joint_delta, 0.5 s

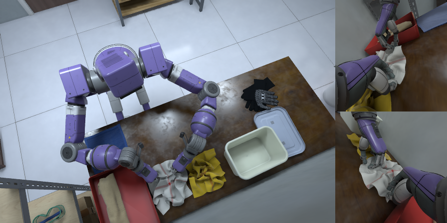R joints 102 27 -64 103 49 -76 35, 578 9 38, 3 2 -100, 84 53 4, 0, tips 16 41 122, 23 56 125, 6 56 124, -10 43 56. L joints 100 51 -62 97 87 -62 -19, 574 153 13, 1 -3 -100, -53 85 -3, 11, tips 16 -38 121, 23 -63 124, 6 -64 123, -10 -41 58. Torso joints 266. Base. Camera 692 58 1200, -33 11 -94, 33 94 0

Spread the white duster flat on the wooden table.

R500500500499500501499499t501508497i499495498m500496498r500500500 L500488496491493501502489t500495499i500505500m500505500r500499498 B500500500
